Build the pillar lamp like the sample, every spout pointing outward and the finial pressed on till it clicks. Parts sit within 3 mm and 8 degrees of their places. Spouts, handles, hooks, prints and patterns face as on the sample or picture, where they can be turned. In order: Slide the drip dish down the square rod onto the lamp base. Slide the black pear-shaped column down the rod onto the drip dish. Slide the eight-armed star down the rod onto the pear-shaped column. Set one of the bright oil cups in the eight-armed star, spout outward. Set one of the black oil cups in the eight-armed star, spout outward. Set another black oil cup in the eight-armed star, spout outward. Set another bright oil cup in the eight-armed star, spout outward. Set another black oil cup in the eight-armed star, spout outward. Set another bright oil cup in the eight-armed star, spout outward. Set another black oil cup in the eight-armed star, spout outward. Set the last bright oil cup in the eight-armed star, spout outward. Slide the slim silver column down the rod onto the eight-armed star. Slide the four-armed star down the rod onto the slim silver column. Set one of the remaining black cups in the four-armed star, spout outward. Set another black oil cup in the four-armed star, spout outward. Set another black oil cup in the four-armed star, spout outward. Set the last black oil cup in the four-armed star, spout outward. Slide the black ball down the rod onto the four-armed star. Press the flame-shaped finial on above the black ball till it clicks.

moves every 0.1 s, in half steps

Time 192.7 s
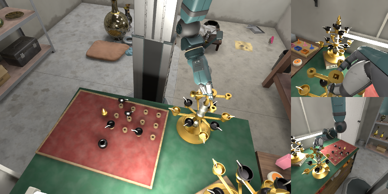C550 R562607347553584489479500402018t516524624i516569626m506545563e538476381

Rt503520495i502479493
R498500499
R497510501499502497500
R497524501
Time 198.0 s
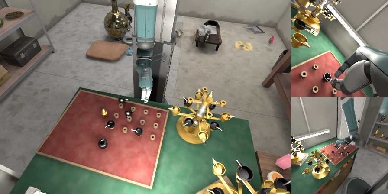C550 R502638361493597477501477403000t516539622i517553622m506544572e500510371

R423588532499492535500t499492503i498509503m500500503
R436580528501494530500t499494503i498507503m500500502
R456560520502496520500t499493503i498509503m500500503
R475542511501498511500t500496501i499503501
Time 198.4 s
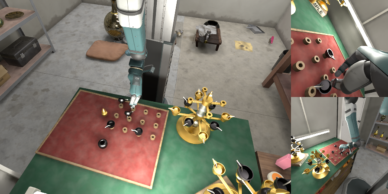C550 R489654366474594477510479403002t515535624i516559625m506544573e490527376

R491522503501500504500
Rt500499500
hold
hold
R498506493
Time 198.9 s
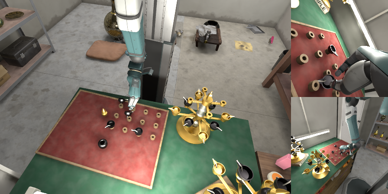C550 R487657367472593477511479403004t515533624i516560625m506543574e489529377

R494514486
R493518481
R495518484
R495516484
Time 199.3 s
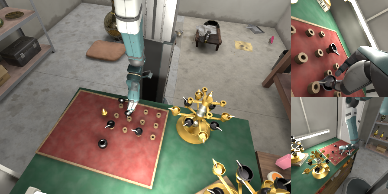C550 R486660364472593477510479403004t515533624i516560625m506543574e489531378

R494514486
R496514486500502500500
R495514488
R498508493
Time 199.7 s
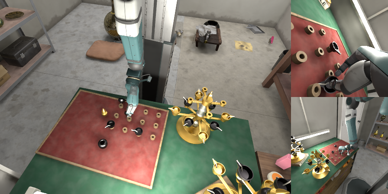C550 R485663361472593477510479403004t515533624i516560625m506543574e489533378

R499502497500500500500
hold
hold
Rt500505500i500496500
hold
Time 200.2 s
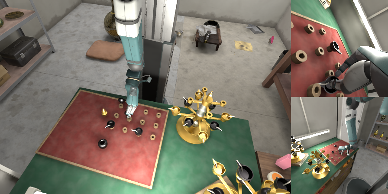C550 R485663361472593477510479403003t515533624i516560625m506543574e489533378

Rt500505500i500496500
Rt500505500i500496500
Rt500504500i501496500
Rt500501500i500497500
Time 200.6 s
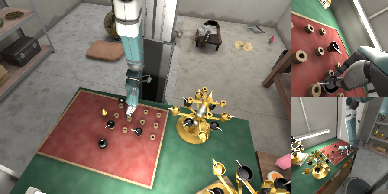C550 R485663361472593477510479403000t515539625i516556626m506543574e489533378

Rt500502499i500497499m500500499
Rm500500497
Rt501505499i501495499
R500500500m500500497
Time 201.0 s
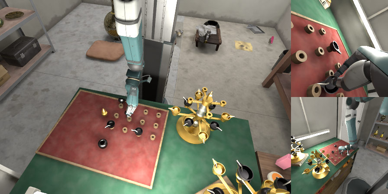C550 R485663360472593477510479403000t515539625i516555626m506544571e489533378

Rt500505499
Ri501495498
hold
hold
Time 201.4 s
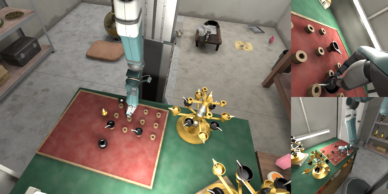C550 R485663360472593477510479403000t515539625i516555626m506544570e489533378

R500496500
R500488500
R501478498503500499500
R499472497509500499500
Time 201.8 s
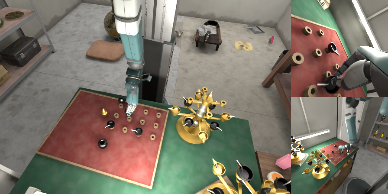C550 R485660360473594479510480402000t515539625i516555626m506544570e489531378

R499470497518500495500
R497472495532500493500
R498474493540500492500
R499474491543500491500
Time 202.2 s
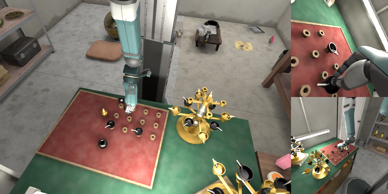C550 R485655360477597500509502400000t515539625i516555626m506544570e488518374

R499474491543500491500
R499476491543500491500
R497476491545500491500
R497476491545500491500
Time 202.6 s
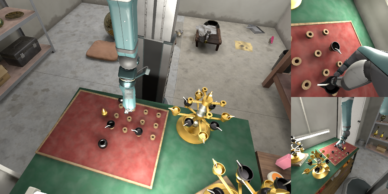C550 R485650360483594529511531406000t515539625i516555626m506544570e488504372

R499476491543500491500
R500478494543500491500
R500480494538500491500
R497484495532500493500
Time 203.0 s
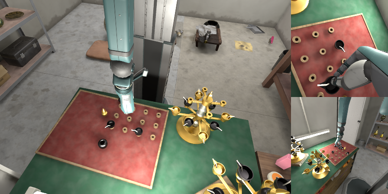C550 R485646359488583554513555418000t515539625i516555626m506544570e488500372

R499490497520500496500
hold
hold
hold
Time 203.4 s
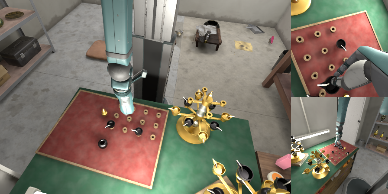C550 R485645359489580559514560421000t515540625i516555626m506544570e488500372

R507490498
R518476497500496500500
R542454494500490500500
R563440493502484501500
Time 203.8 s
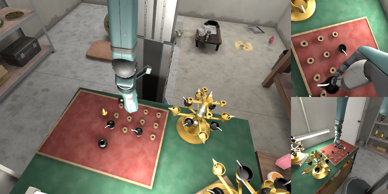C550 R491638358487580558518560422000t515540625i516555626m506544570e491495372

R583426489502478501500t501504499m500500499
R596420489500474500500
R604418491500474500500
R607418494502474501500
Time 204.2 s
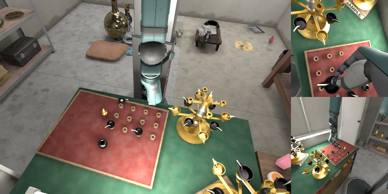C550 R510622356476580555531560426000t515540625i516555626m506544569e507480373

R608422497502474501500
R608424497500474500500
R609428499500474500500
R613430502502472501500
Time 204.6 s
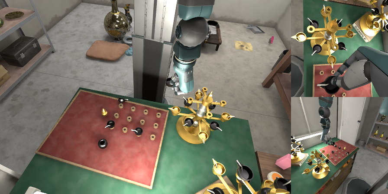C550 R532607356466580549545560433000t515540625i516555626m506544569e523467379

R616436505502472501500
R618446506500474500500
R618482512500474500500
R615518514500476500500
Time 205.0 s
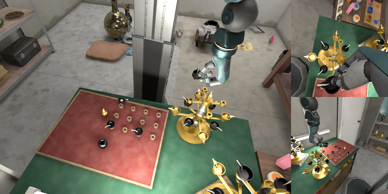C550 R556600358457580542557560444000t515540625i516555626m506544569e538462387

R596548514500480500500
R572562510500486500500
R536558505500492500500
R512542502
